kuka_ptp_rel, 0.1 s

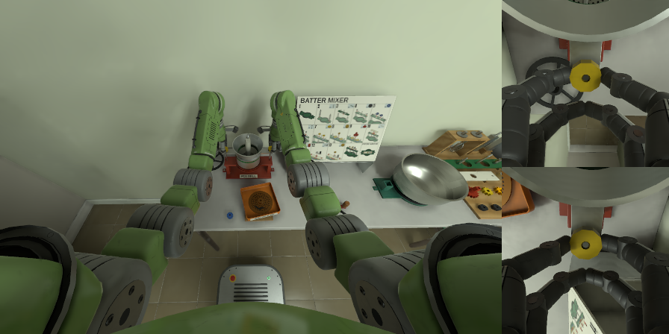R joints -8 37 32 36 131 133 134, 654 -121 189, 0 0 -100, 100 8 0, 22, tips 18 -18 145, 18 20 146, -18 5 140, -18 -4 141. L joints -6 46 4 62 120 147 127, 651 142 191, 0 1 -100, -100 -1 0, 22, tips 19 19 145, 18 -19 146, -18 -5 141, -18 5 140. Torso joints 832. Base. Head 0 55. Camera 109 0 808, 57 0 -82, 0 -100 0

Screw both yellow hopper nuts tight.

R: PTP_REL {A1 -0.09, A2 0.01, A3 -0.13, A4 0.19, A5 -0.19, A6 0.15, A7 1.07}
R: GRIP(7.1)
L: PTP_REL {A1 0.12, A2 -0.21, A3 0.14, A4 0.19, A5 0.37, A6 -0.14, A7 -1.01}
L: GRIP(7.1)
